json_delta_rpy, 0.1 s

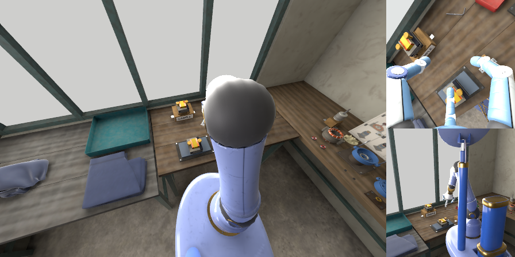R 521 1 211, 51 -1 -86, -79 -41 -46, 88, tips 0 -52 147, 45 26 147, -45 26 147. Base. Camera 14 143 755, 61 -7 -79, -11 -99 0

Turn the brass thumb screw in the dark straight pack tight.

{"arm": {"position": {"x": 5.7, "y": -4.3, "z": 6.1}, "rotation": {"roll": 0.4, "pitch": -2.3, "yaw": -0.4}, "grip": 0.63}}
